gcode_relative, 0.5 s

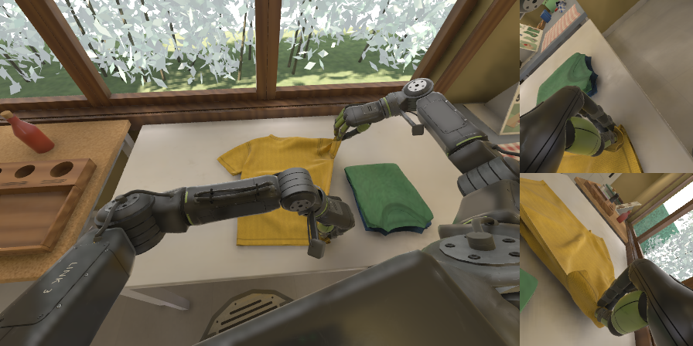R 480 -446 84, 26 24 -94, 22 93 30, 0, tips 15 33 124, 17 47 124, 4 45 124, -13 47 122, -27 49 109. L 222 -261 34, -1 -1 -100, 26 96 -1, 0, tips 15 -37 125, 21 -52 126, 5 -52 126, -12 -48 122, -28 -49 109. Base. Head -20 52. Camera 92 -30 546, 58 -21 -79, -34 -94 0

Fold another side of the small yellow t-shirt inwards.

T1 G91 G1 X-11.7 Y-1.3 Z-15.4 A-1.5 B-2.0 C-0.5 S0.0
T2 G91 G1 X-7.9 Y0.0 Z-1.9
